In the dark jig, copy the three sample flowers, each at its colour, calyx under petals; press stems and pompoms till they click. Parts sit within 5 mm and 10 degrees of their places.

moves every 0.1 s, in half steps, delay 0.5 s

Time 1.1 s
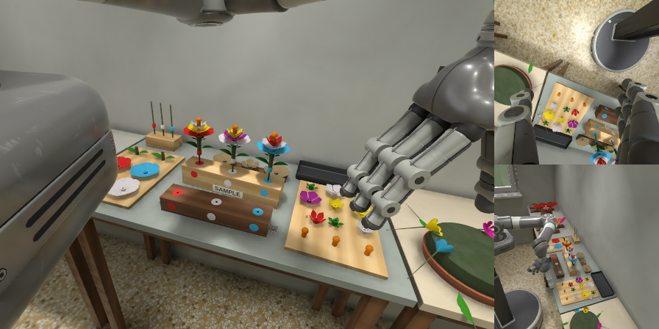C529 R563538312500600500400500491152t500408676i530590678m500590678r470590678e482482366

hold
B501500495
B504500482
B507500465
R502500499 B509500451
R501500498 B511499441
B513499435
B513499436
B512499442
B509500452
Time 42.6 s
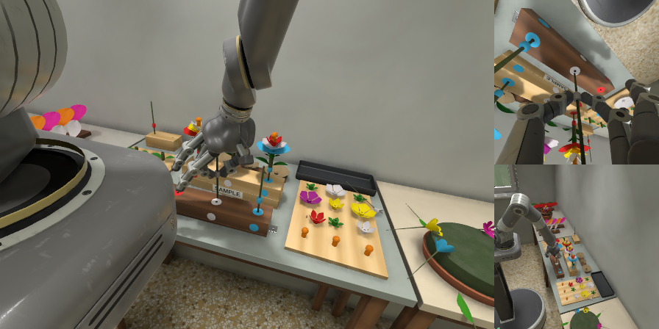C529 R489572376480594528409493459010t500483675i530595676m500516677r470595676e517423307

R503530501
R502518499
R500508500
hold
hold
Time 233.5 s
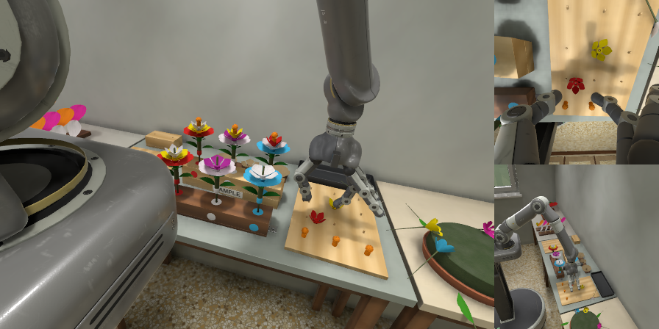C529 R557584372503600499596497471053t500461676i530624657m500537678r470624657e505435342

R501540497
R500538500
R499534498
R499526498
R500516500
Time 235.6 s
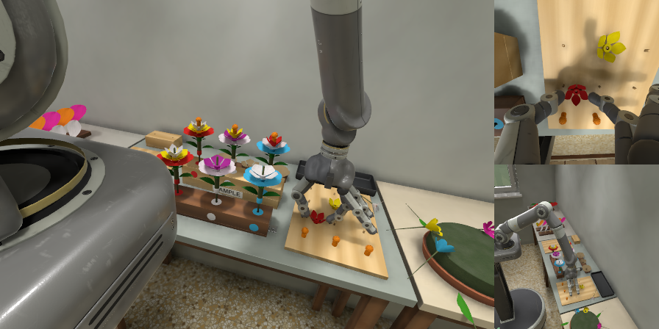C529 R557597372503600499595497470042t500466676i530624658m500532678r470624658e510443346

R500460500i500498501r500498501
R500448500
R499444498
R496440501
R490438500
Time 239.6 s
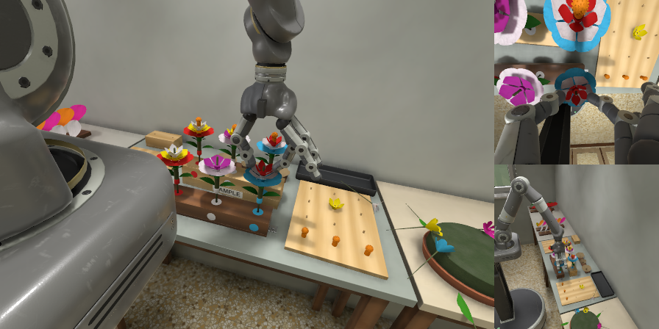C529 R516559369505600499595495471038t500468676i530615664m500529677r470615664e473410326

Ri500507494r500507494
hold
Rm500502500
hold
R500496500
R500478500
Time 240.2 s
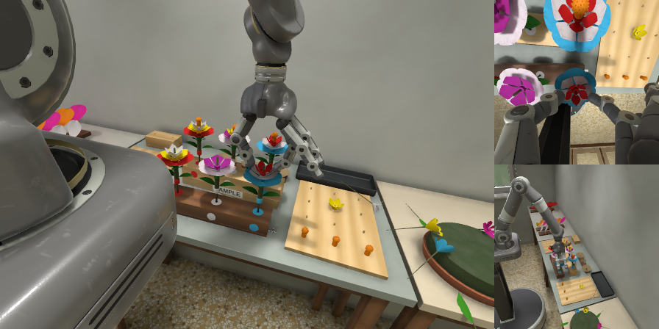C529 R516559369505600499595495471045t500465676i530620660m500533678r470621660e473410326

R504460502500498500500
R524452508500494500500
R547458516498492501500
R570490525498492501500
R582524529500490500500
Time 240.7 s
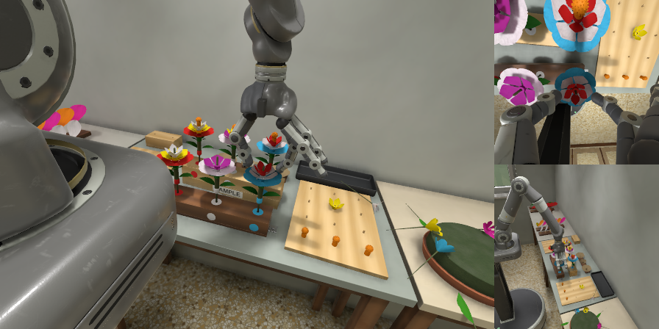C529 R516558369505600499595495470054t500460676i530625656m500538678r470625657e473410326

R588540530500488500500
R588542530501488502500
R588542530501488502500e570548539
R588542530502488499500e570550532
R588542530502488499500
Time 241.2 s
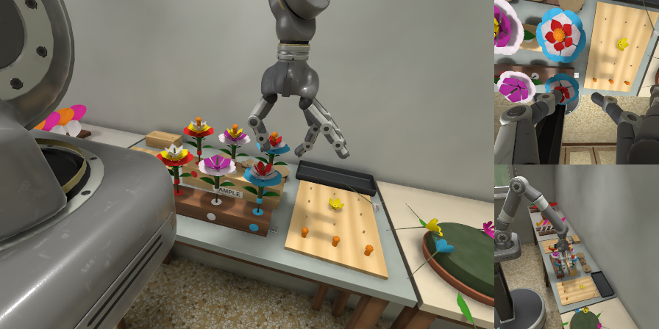C529 R528550373505600499597495477054t500460676i530625656m500538678r470625657e474410323

R588542530502488499500
R585546529502488499500
R580550528502488499500
R561562522502490499500
R542570515503492498500
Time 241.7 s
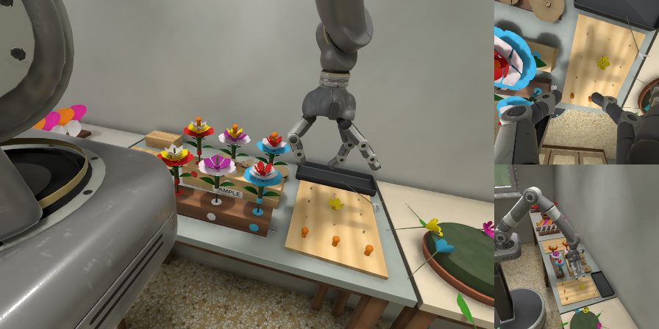C529 R553562381504600499599496488054t500460676i530625656m500538678r470625657e493423336

R520558508
R507540503502498499500
R501522502
R498510501
hold
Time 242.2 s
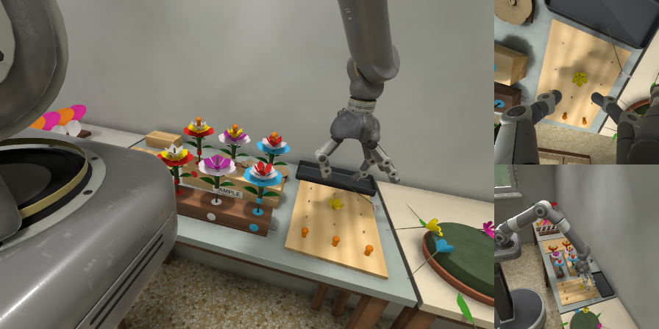C529 R573577388503600499600497499054t500460676i530625656m500538678r470625657e510441344

hold
R500500500
hold
R501502497
R501514494
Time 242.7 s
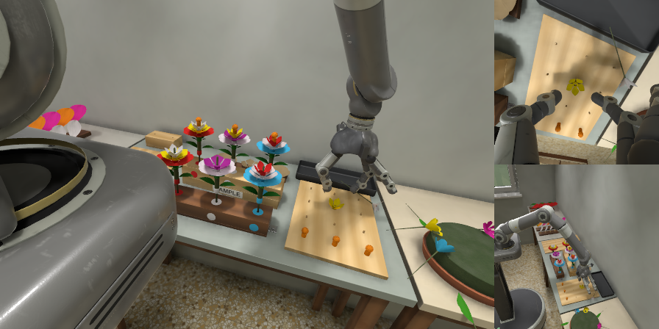C529 R575585389503600500600497501054t500460676i530625656m500538678r470625657e514448346

R500528493
R500538493500502500500
R499538496
R501534497
R499526498
R500516500
hold
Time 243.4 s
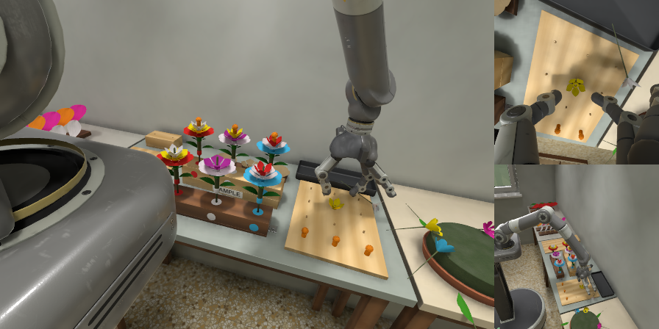C529 R575588388503600500600497501054t500460676i530625656m500538678r470625657e515450347

hold
R500500500
hold
hold
Rt500504500m500495500
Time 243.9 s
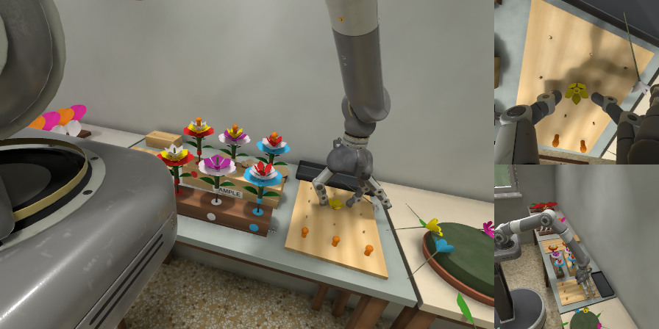C529 R575597388503600500600497500054t500460676i530625656m500538678r470625657e517455348

R500498500t500505500
Rm500495500
R502498499t500505500m500495500
Rt500502499i500499502m500496499r500499501
Rt500502500i500497503r500496504
Rt500502500i500495505m500496499r500495504
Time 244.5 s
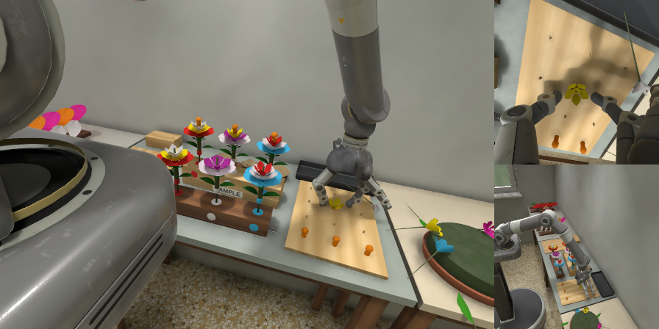C529 R575597388503600500600497500051t500462676i530625656m500536678r470625657e517455348

Ri500493506r500494505
Ri500495504m500497500r500495504
Ri500499501r500496503
Ri500499501
hold
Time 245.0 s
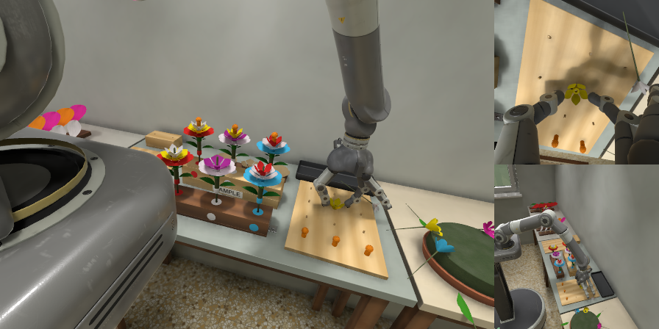C529 R575596388503600500600497500043t500465676i530623658m500531678r470623658e518455348

Ri500500499
hold
R500496500i500501499
R500480500i500498502
R500462500500498500500
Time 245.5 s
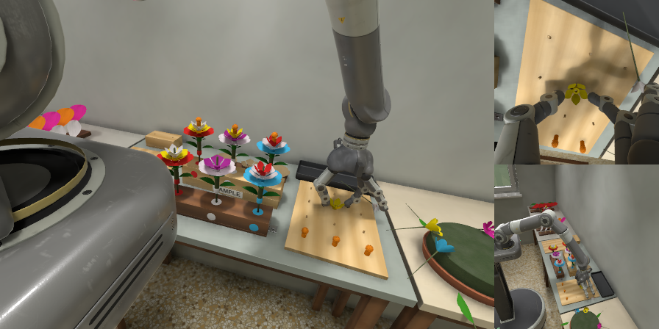C529 R575596388503600500600497500042t500466676i530618663m500531678r470616664e518455348

R497450499500496500500
R497444499500496500500
R494440499500496500500
R489438498498494501500
R482436498498492501500
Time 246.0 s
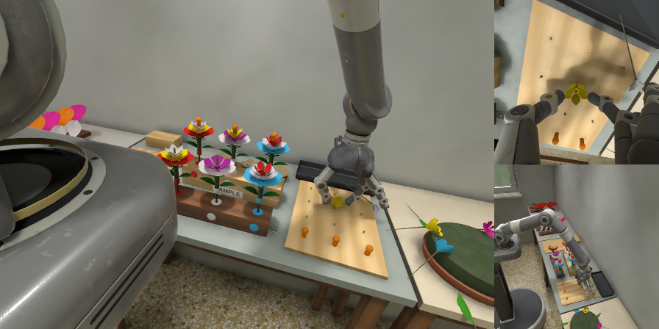C529 R575593388504600500600496500042t500466676i530617663m500531678r470616664e517454348

R472436497500492500500
R457438493500492500500
R444440492498490501500
R428448491498488501500
R416456490498488501500
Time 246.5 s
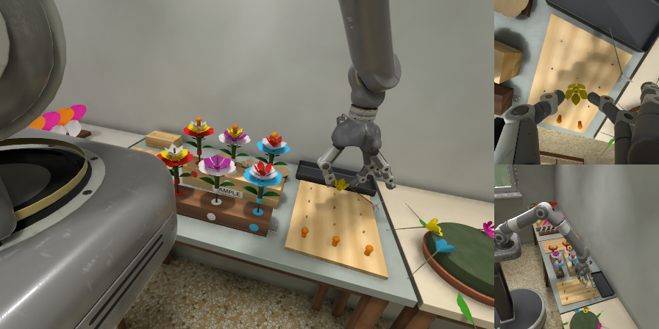C529 R573577387504600501600496505042t500466676i530616665m500531678r470616664e512443344

R407464488498488501500
R402468487498486501500
R399470486498486501500
R399470486498488501500
R400470488499486503500
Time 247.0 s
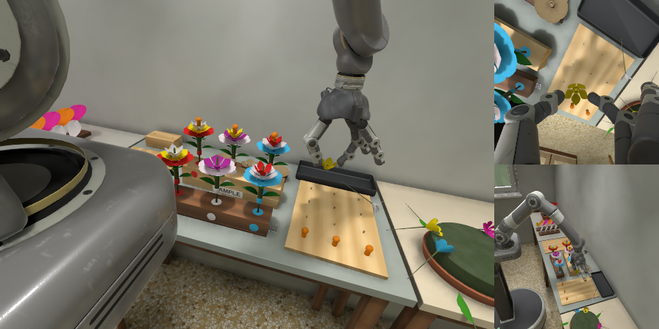C529 R558561385504600501599496515042t500466676i530616665m500531678r470616664e500428337

R402470487499486503500
R402470487498488501500
R399470486498488501500
R399470486498488501500
R402476487498488501500
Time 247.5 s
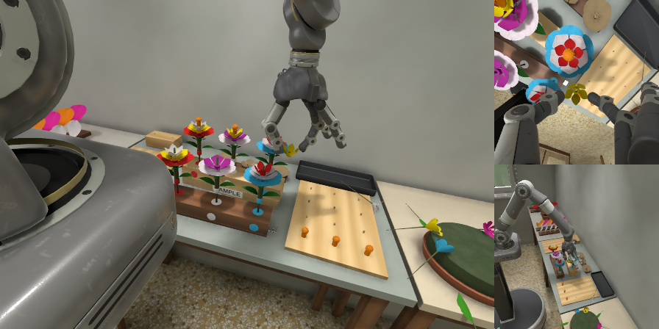C529 R530552381504600502596495528042t500466676i530616665m500531678r470616664e484414328

R413500489499490503500
R429526492499492503500
R459538496498494501500
R484538498500496500500
R497524499
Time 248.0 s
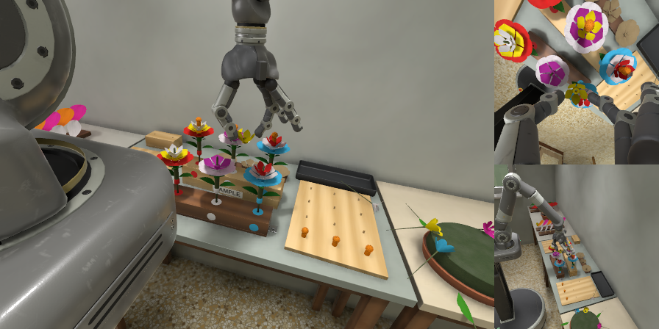C529 R502543378504600502592495539042t500466676i530616665m500531678r470616664e470405315

R500510500
hold
hold
hold
R502506499
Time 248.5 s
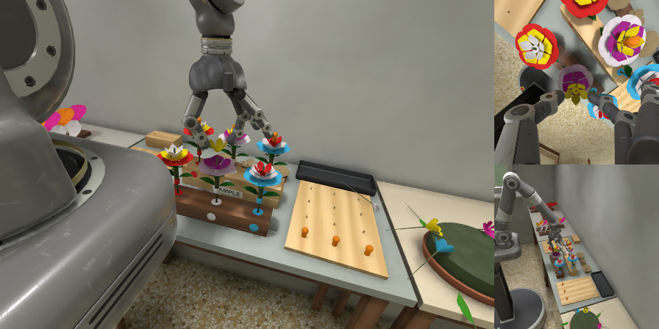C529 R489551376504600502589496545042t500466676i530616665m500531678r470616664e466405315

R500510500
R500514500
R500516500
R500516500
R500516500
R500520500
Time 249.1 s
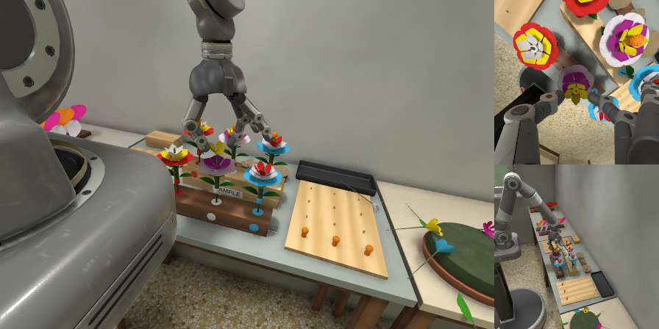C529 R489552376503600502589496545042t500466676i530616665m500531678r470616664e466405316

R500522500
R500514500
hold
hold
Rm500498499
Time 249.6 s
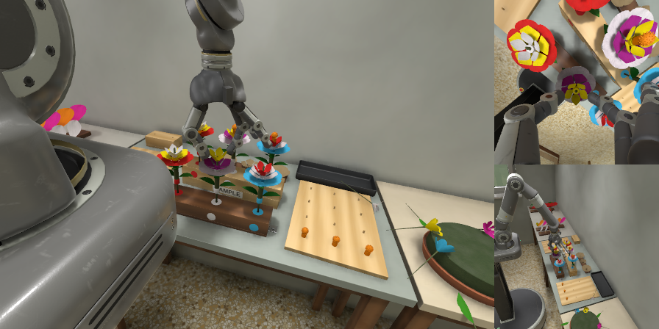C529 R489557376503600502589496545042t500466676i530616665m500531678r470616664e467407320

Rt500501500m500499500
Rt500499500m500501500
Rt500498500m500502500
Rt500496500m500504500
Rt500496500m500504500
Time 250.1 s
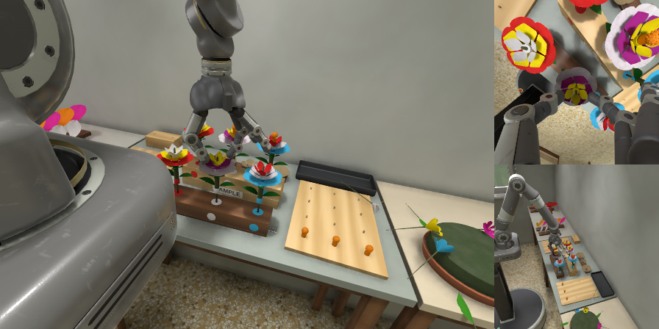C529 R489559376503600502589496545042t500466676i530616665m500531678r470616664e468408322

Ri500503498r500503498
Rt500499500i500506495r500506496
R500496500i500507494r500507495
R500478500r500505496
R503458501i500505496
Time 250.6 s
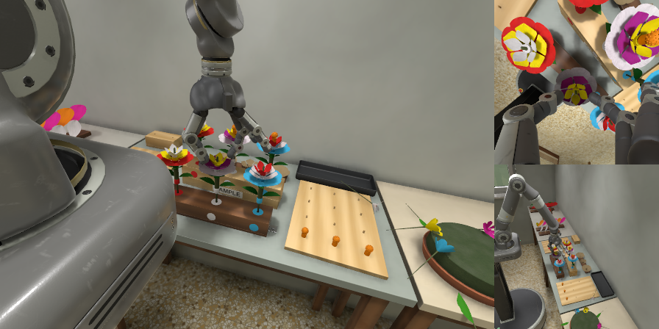C529 R489559376503600502589496545047t500463676i530616665m500534678r470616664e468408322

R513438501i500505496r500502498
R528428505i500504496
R556446511500498500500
R581474515i500502498r500502498
R593504519i500503497r500503497
R596524520
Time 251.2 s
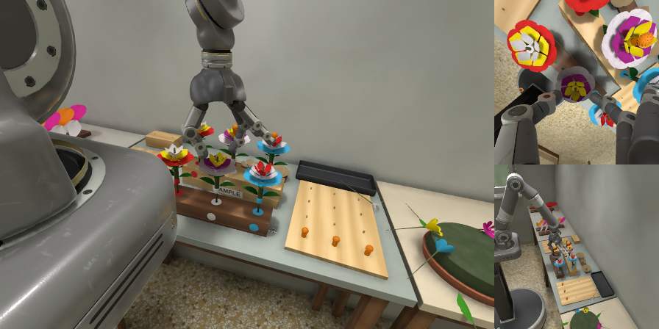C529 R489554376504600502589496545051t500462676i530621661m500536678r470623658e467406318

R597534519499498498500i500505496e554528548
R597534519501498497500
R597534519i500503497
R597534519
R596534520502498499500
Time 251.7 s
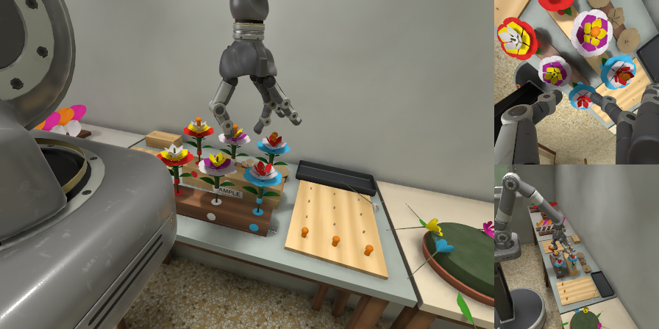C529 R506543379503600502589496546051t500462676i530621660m500536678r470623659e470405315

R596534520503498498500
R596532517
R596532517501500497500
R596534520501498497500
R596534520
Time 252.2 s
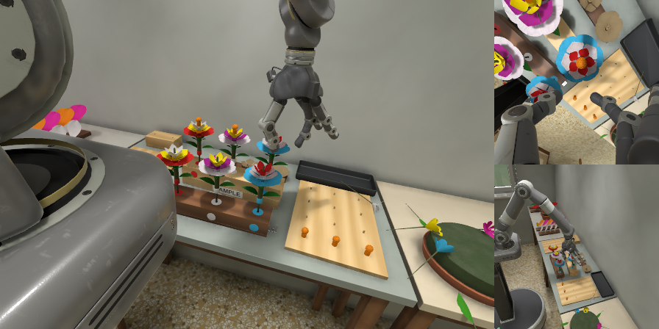C529 R533553385504600502588496547051t500462676i530625657m500536678r470622659e486415328

R596534520
R596534520502500496500
R596534520502498496500
R596534520
R594536518
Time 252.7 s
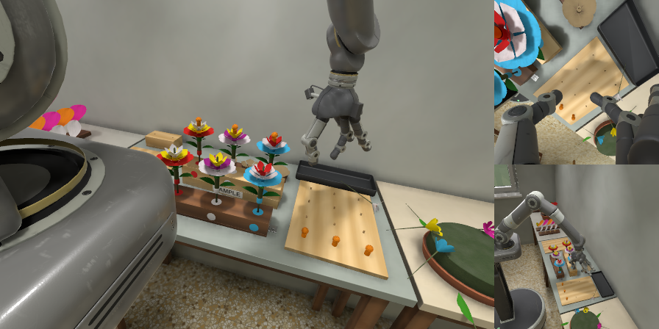C529 R560563390504600502588495548051t500462676i530625657m500536678r470622659e503429337

R589542517
R569556516
R548566511502498496500
R526558506
R508542504
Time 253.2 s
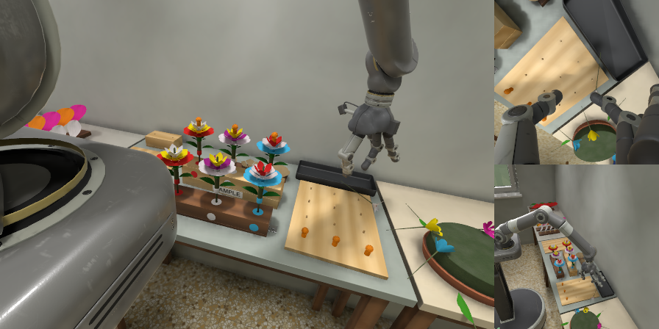C529 R587572395505600503587494549051t500462676i530625657m500536678r470622659e519449342

R499522503
R498508501502500499500
hold
R500502500
hold
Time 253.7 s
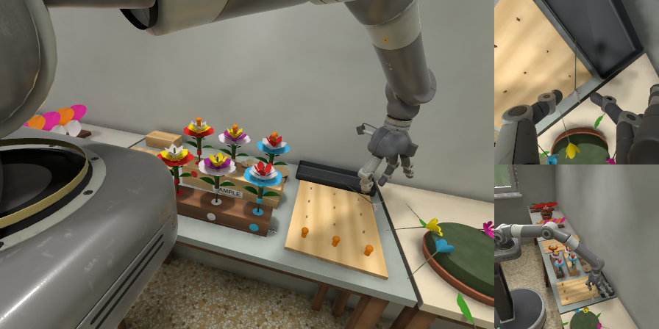C529 R604587399506600503586494550051t500462676i530625657m500536678r470622659e530473344

hold
R500504500t500505500m500495500r500502498
R499510498498498501500t500512500m500487500
R499516498499496503500t500512500
R501516497499496503500t500513500m500487500r500503497
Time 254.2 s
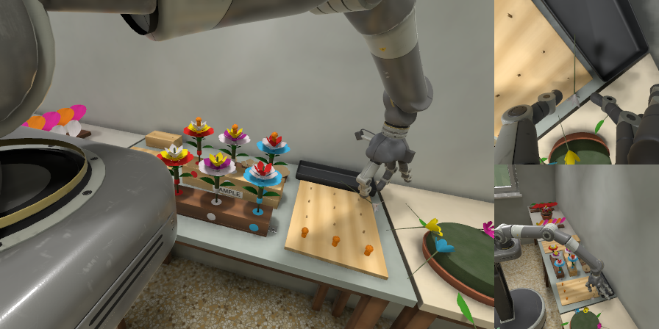C529 R604591399506600504586493550051t500462676i530625657m500536678r470622659e530475344

R501512497t500513500m500488500
R502512499498498501500t500506500m500494500
R502514499t500506500m500495500
R502514499t500503499i500499501m500496498r500503497
R499512498i500495504m500496498r500501499
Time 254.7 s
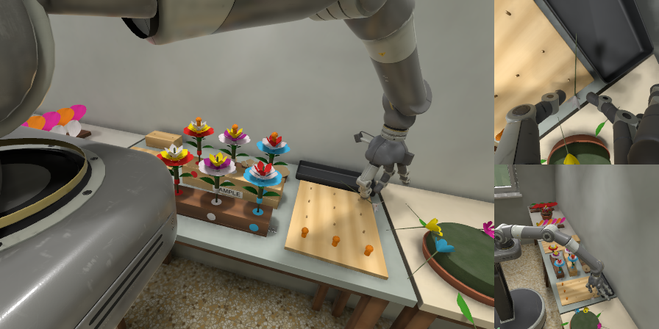C529 R604593399505600503586494551033t500470676i530625657m500526678r470621660e531477344

R499512498t500502500i500500501m500499500r500505496
R502510496i500501499m500501501
R504508495r500505496
R506504494r500504497
R504502492r500502498
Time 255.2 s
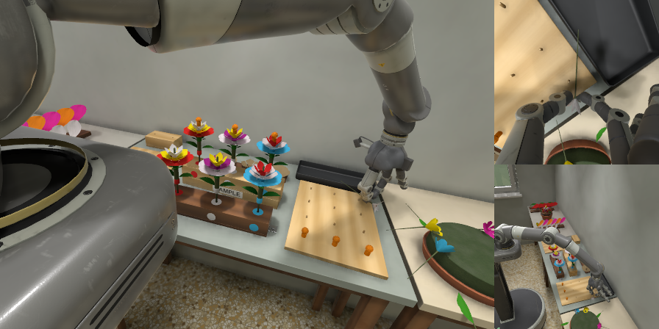C529 R605597398504600503585495553011t500481676i530625657m500515678r470621661e532481344

R505502489
R505502489
R506500491r500502498
R506500491
R506502491
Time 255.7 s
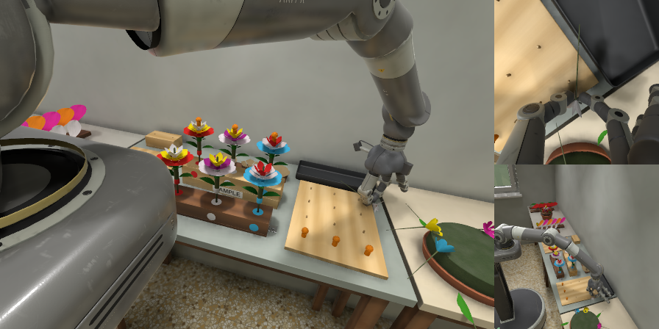C529 R605599397504600503585495553008t500483676i530624657m500514678r470624657e533483344

R504500492t500499500
R506500491
R508500490
R502500496
R498500504
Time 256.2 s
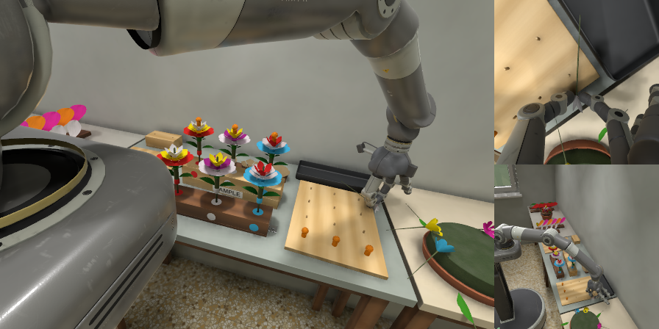C529 R607599395504600503585495552007t500484676i530624657m500514678r470623659e533482343

R494500509
R494500509
R496500508
hold
hold
